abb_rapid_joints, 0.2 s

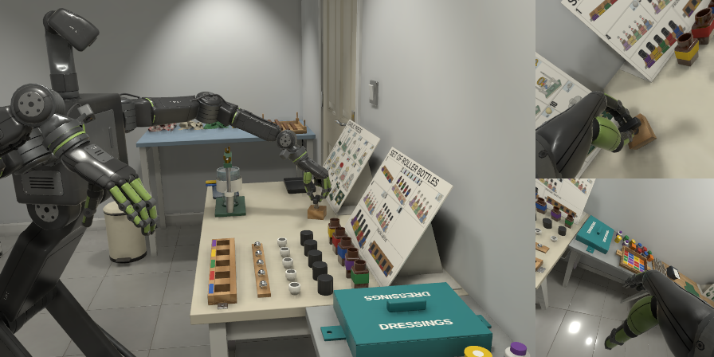R joints 119 99 -91 122 -93 82 -157, 364 -425 312, -1 0 -100, 100 0 -1, 96, tips 15 -12 123, 21 106 124, 4 106 125, -13 107 122, -28 104 102. L joints 89 55 -117 59 110 -29 -9, 612 456 72, 0 1 -100, -99 11 0, 11, tips 15 -34 124, 24 -60 125, 6 -60 125, -10 -41 58, -21 -40 52. Torso joints 435. Base. Camera 759 -1119 597, -19 94 -28, 98 19 -3
T_ROB_R: MoveAbsJ [118.8,99.0,-90.8,121.7,-93.4,82.0,-156.9], vmax, fine, tool0;
T_ROB_R: g_MoveTo 96.0;
T_ROB_R: Set_thumb [15.0,-12.0,123.1];
T_ROB_R: Set_index [21.1,105.7,124.2];
T_ROB_R: Set_middle [4.0,106.3,125.3];
T_ROB_R: Set_ring [-12.5,106.7,121.6];
T_ROB_R: Set_little [-28.1,104.4,102.2];
T_ROB_L: MoveAbsJ [89.2,54.7,-117.1,59.1,110.1,-29.2,-9.0], vmax, fine, tool0;
T_ROB_L: g_MoveTo 11.1;
T_ROB_L: Set_thumb [15.4,-34.0,123.6];
T_ROB_L: Set_index [23.9,-60.2,124.8];
T_ROB_L: Set_middle [6.3,-60.1,124.7];
T_ROB_L: Set_ring [-9.6,-41.1,57.6];
T_ROB_L: Set_little [-21.4,-40.3,52.5];
Set_torso [434.7];
Set_base [0.0,0.0,0.0];

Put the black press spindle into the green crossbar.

T_ROB_R: MoveAbsJ [118.8,99.0,-90.8,121.8,-93.4,82.0,-156.9], vmax, fine, tool0;
T_ROB_R: Set_thumb [14.9,-12.0,123.1];
T_ROB_L: MoveAbsJ [91.4,55.6,-117.4,60.6,108.7,-30.7,-7.5], vmax, fine, tool0;
T_ROB_L: g_MoveTo 0.0;
T_ROB_L: Set_thumb [17.0,-48.8,118.5];
T_ROB_L: Set_index [22.5,-53.3,122.0];
T_ROB_L: Set_middle [5.5,-52.5,121.7];
T_ROB_L: Set_ring [-10.6,-41.9,56.0];
T_ROB_L: Set_little [-21.1,-40.3,52.5];
Set_base [0.0,0.1,0.0];
